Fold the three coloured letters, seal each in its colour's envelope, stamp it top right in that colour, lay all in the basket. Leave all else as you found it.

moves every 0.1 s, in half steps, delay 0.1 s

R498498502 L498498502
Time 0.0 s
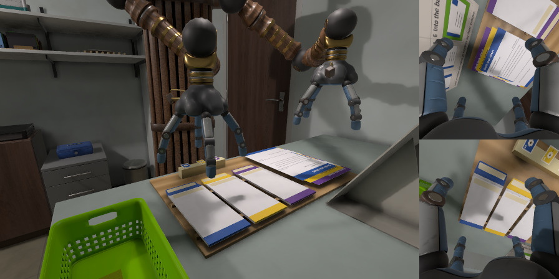C515 R495548373500600500598500518196t500390679i609500679m500609679r391500679e492483478 L598533413500600500402500482195t500610679i610500679m500390679r390500679e616476515

B496500502
B487499506
L497496505 B475498512
R496494509 B462497517
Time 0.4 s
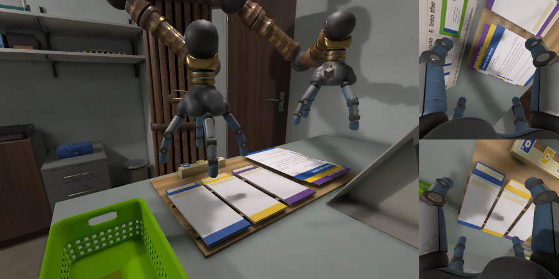C515 R497549377500600501598500519196t500390679i609500679m500609679r391500679e492483480 L598533418500600501402500481195t500610679i610500679m500390679r390500679e615476519

B452496522
B445494526
B440494528
B439494528
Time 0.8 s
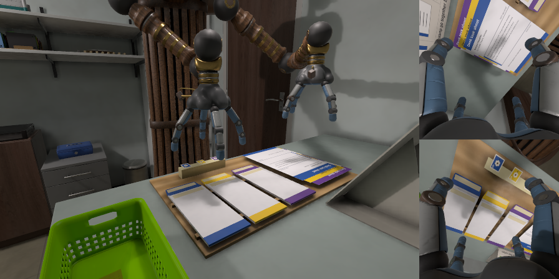C515 R500548402500600500596500527196t500390679i609500679m500609679r391500679e488483502 L599533451500600500404500473195t500610679i610500679m500390679r390500679e609476549

B441494528
B444494527
B451495523
B460496519
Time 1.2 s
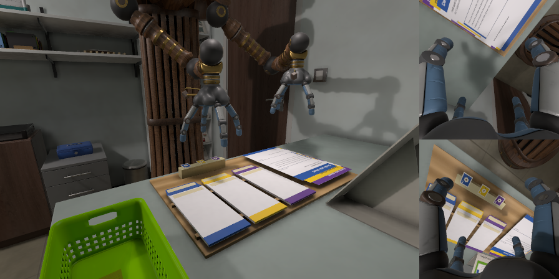C515 R502548430500600500594500535196t500390679i609500679m500609679r391500679e482483529 L596533487500600500406500465195t500610679i610500679m500390679r390500679e598476585

B471498514
B483499508
hold
hold
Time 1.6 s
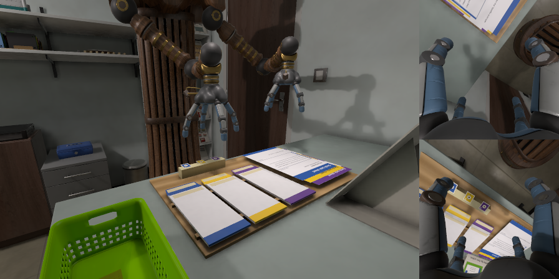C515 R502548442500600500593500538196t500390679i609500679m500609679r391500679e477483542 L594532503500600500407500462195t500610679i610500679m500390679r390500679e591476604

hold
hold
hold
hold
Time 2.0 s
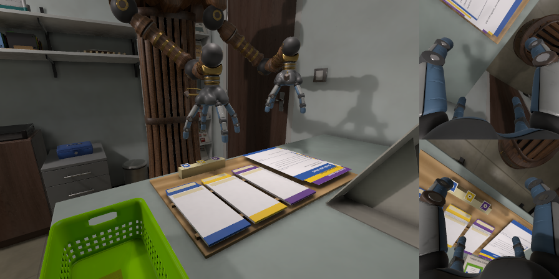C515 R502548441500600500593500538196t500390679i609500679m500609679r391500679e477483542 L594533501500600500407500462195t500610679i610500679m500390679r390500679e591476604

hold
hold
hold
hold
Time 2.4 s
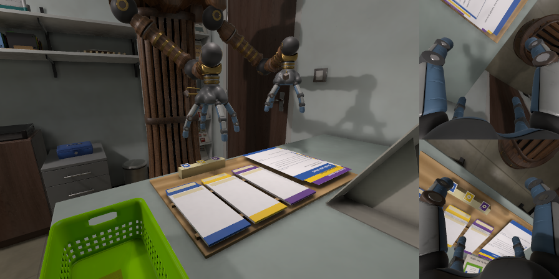C515 R502548442500600500593500538196t500390679i609500679m500609679r391500679e477483543 L594533502500600500407500462195t500610679i610500679m500390679r390500679e591476605

R509488496500512498500t500504500i496500500m500496500r504500500 L488498502491506496500t500496500i495500500m500504500r505500500
R521474490500528498500t500510500i490500500m500490500r510500500 L478496504482510491500t500490500i490500500m500510500r510500500
R532464484500540498500t500511500i489500500m500489500r511500500 L471496508475514486500t500488500i488500500m500512500r512500500
R539460478497546496500t500509500i489500500m500489500r511500500e541448478 L466496504469520486500t500490500i489500500m500511500r511500500
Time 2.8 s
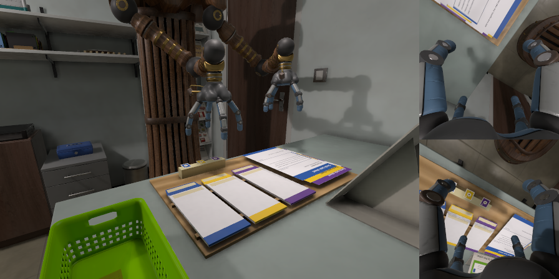C515 R505545440501600500597499524185t500398679i602500679m500602679r398500679e480480542 L592533501504600491406501467185t500602679i602500679m500398679r398500679e589477609

R543458478497548496500t500507500i489500500m500489500r511500500e541444480 L466498502467520486500t500494500i489500500m500511500r511500500
R545458477499550496500t500505500i489500500m500489500r511500500e536446477 L466498502466520484500t500495500i489500500m500511500r511500500
R544458475499550496500t500506500i489500500m500489500r511500500e532450478 L466498502466520484500t500495500i489500500m500511500r511500500
R542458476497550494500t500507500i489500500m500489500r511500500e530450478 L466498502467520486500t500493500i489500500m500511500r511500500e442498582
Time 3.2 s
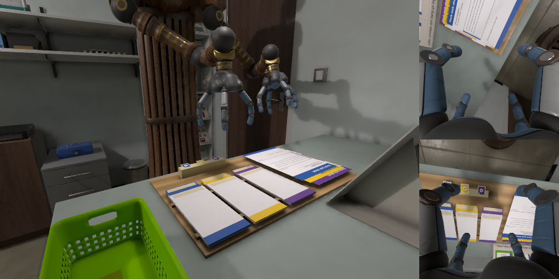C515 R516536434503600499599497486162t500407679i588500679m500588679r412500679e488468537 L585532501512593465402506482161t500593679i588500679m500412679r412500679e578480626

R544458475497548494500t500508500i489500500m500489500r511500500 L466500502467520486500t500492500i489500500m500511500r511500500e440492581
R548456475499548492500t500508500i489500500m500489500r511500500 L466500502466520484500t500492500i489500500m500511500r511500500e437488577
R552458474500548488500t500508500i489500500m500489500r511500500 L463500499466520484500t500491500i488500500m500511500r512500500e423500567
R553460470497546482500t500509500i489500500m500489500r511500500 L460498493468516482500t500491500i488500500m500512500r512500500e400526551
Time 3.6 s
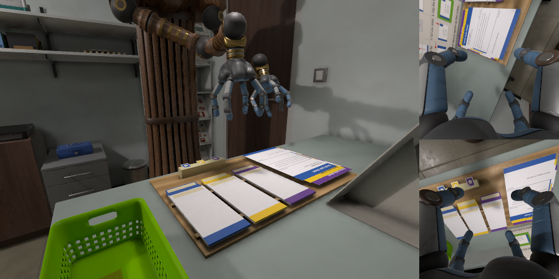C515 R527527428507600496586492449139t500417679i575500679m500575679r425500679e495457532 L578532500516580441401515494139t500583679i575500679m500425679r425500679e564480643

R557460467496544478500t500509500i488500500m500488500r512500500 L454488474472504479500t500491500i488500500m500512500r512500500e389556517
R563462466497542474500t500509500i488500500m500488500r512500500 L446480453477492476500t500491500i488500500m500512500r512500500e392576480
R566464463496538468500t500509500i488500500m500488500r512500500 L440476442485488474500t500491500i488500500m500512500r512500500e404578455
R568470463495534462500t500511500i487500500m500487500r513500500 L438476442489488472500t500489500i488500500m500512500r512500500e415568449
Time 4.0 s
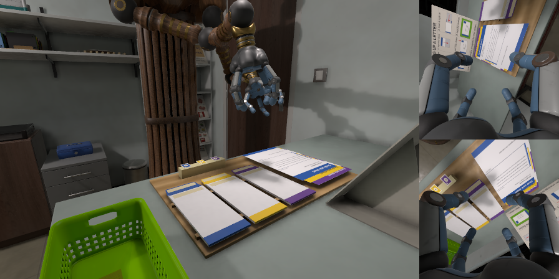C515 R541518420521597490562479424114t500428679i561500679m500561679r439500679e498447528 L568529492528563427405531491113t500571679i560500679m500439679r440500679e541491648

R568474463492530459500t500512500i487500500m500487500r513500500 L437478447488494468500t500488500i487500500m500513500r513500500e431552456
R571474464490528457500t500512500i487500500m500487500r513500500 L436478451487500466500t500488500i487500500m500513500r513500500e444538464
R571476466490526455500t500513500i487500500m500487500r513500500 L434478453487502464500t500487500i487500500m500513500r513500500e455530466
R569476467490524455500t500513499i487500499m500487499r513500499 L434480453487502464500t500487500i487500500m500513500r513500500e461526467
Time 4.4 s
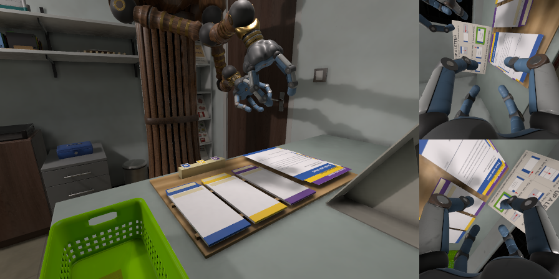C515 R558512410545586478533461414084t500443679i546500679m500546679r454500679e500443527 L555523480544547423416552484083t500557679i545500679m500454679r455500679e525503638

R558482471491520463500t500513499i487500499m500487499r513500499 L444482460488502470500t500487500i487500500m500513500r513500500e470522469
R545486477492516471500t500513500i487500500m500487500r513500500 L458486469492502477500t500487500i492500500m500511500r508500500e479516475
R522492490495510483500t500511500i490500500m500490500r510500500 L476492482495502487500t500487499i494500499r507500499e491508485
R504498499497502493500t500511500i495500500m500495500r505500500 Lt500487499i496500499m500504499
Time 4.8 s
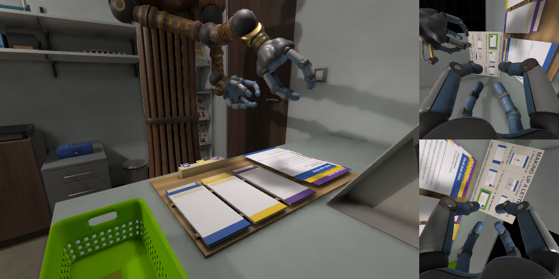C515 R571508403560572466509451413052t500460679i531500679m500531679r469500679e500442527 L544519472551532420428567481052t500540679i532500679m500468680r468500679e517508632

R497500505t500512500i496500500m500496500r503500500 L496498503t500493497i487500495m500513495r513500495
Rt500503499i493500498m500493498r507500498 Lt500499500i498500500m500501499r501500500
Rt500511494i479500490m500479490r521500490 Lt500500501m500501500r499500500
Rt500504500i501500500m500501500r500500501 Lt500490496i488500494m500512494r512500494
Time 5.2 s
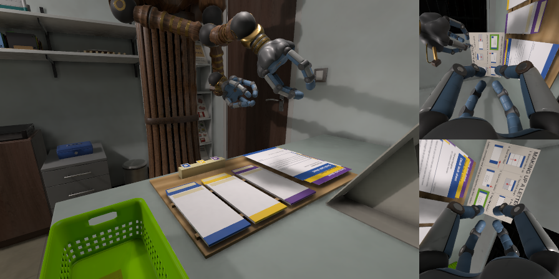C515 R571508404561571465508450414034t500470678i523500678m500523678r476500678e500443528 L544519471551531420429568481037t500532678i525500677m500475677r475500677e517508631

R496498501t500507498i493500496m500493496r507500496 L496498503t500500501i502500501m500497501r498500501
R494496501t500494503i511500505m500511505r489500505 L494498503t500499500i498500500m500501500r501500500
R494496503t500497502i506500503m500506503r494500502 Lt500503503i509500504m500490504r491500504
Rt500498503i508500504m500508504r492500504
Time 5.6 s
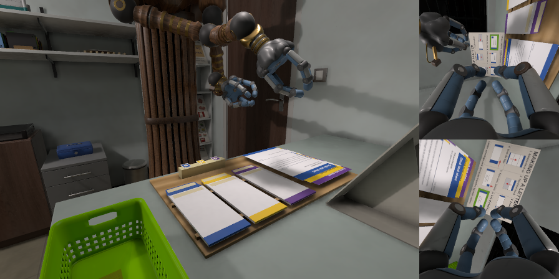C515 R571508404562571465509450414027t500474677i520500676m500520676r480500677e500443528 L544519472551531420429567481033t500529678i524500677m500476677r476500677e517508631

Rr496500501
Rt500502500
Rm500501500r499500500e495514497
R496498501e487538496
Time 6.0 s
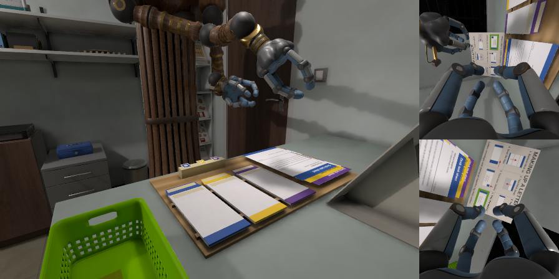C515 R571508404562571465509450414032t500474679i525500679m500525679r474500679e500443528 L544519472551531420429567481038t500529679i529500679m500471679r472500679e517508631

Re479556498
Re475562495
Re472562491
Re471558487
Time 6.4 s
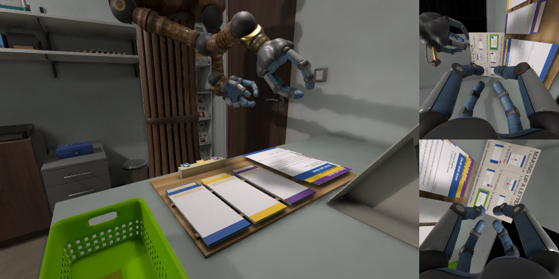C515 R571508404561571465509450414032t500474679i525500679m500526679r474500679e496454528 L544519472551531420429567481038t500529679i529500679m500471679r471500679e517508631

Re471554485
Re468554482
Re468552480
Re467548478
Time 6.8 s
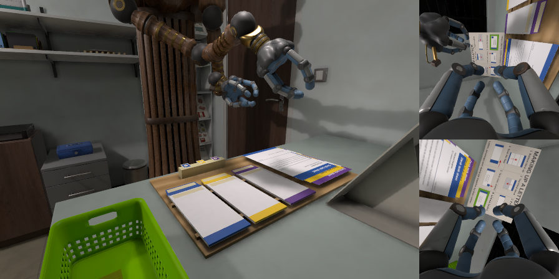C515 R571508404561571465509450414032t500475679i525500679m500526679r474500679e490466525 L544519472551531420429567481038t500529679i529500679m500471679r471500679e517508631

Re465546476
Re465542474
Re466540472
R496498499500500498500e466536470
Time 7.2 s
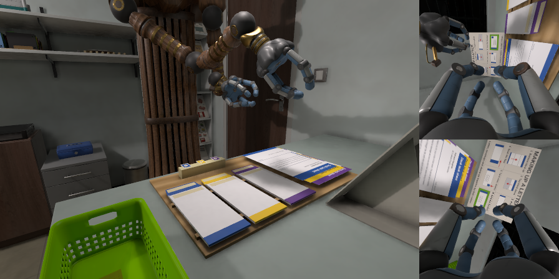C515 R571508404561571465509450414032t500475679i525500679m500526679r474500679e482476521 L544519472551531420429567481038t500529679i529500679m500471679r471500679e517508631

R496498501e466534470
Re468530469
Re467528467
Re467524467
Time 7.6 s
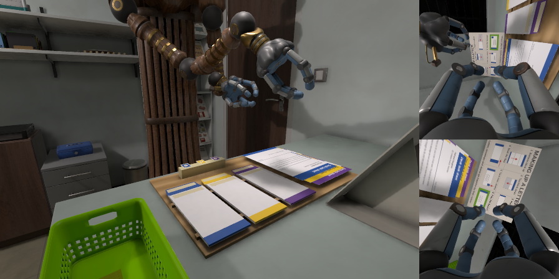C515 R571508404561571465508450414032t500475679i525500679m500526679r474500679e475484515 L544519472551531420429567481038t500529679i529500679m500471679r471500679e517508632

Re469522467
Re469520467
Re469516467
R498496500e471514467
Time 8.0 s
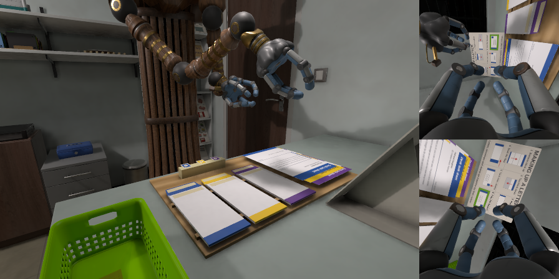C515 R571508404561571465508450414032t500475679i525500679m500526679r474500679e467489508 L544519472551531420429567481038t500529679i529500679m500471679r471500679e517508632

Re471514467
Re476510472
R496498503
hold
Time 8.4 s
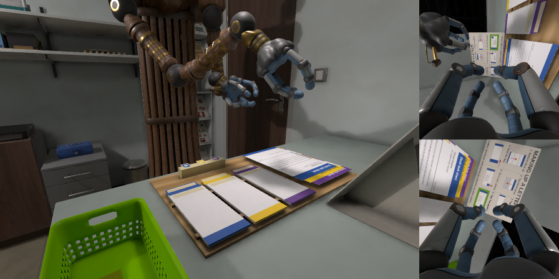C515 R571508404561571465508450414032t500475679i525500679m500526679r474500679e461492502 L544519472551531420429567481038t500529679i529500679m500471679r471500679e517508632

hold
hold
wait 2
R498504500e499506496 L498506500e500508498
R498518500e499518496 L498518500e500520498
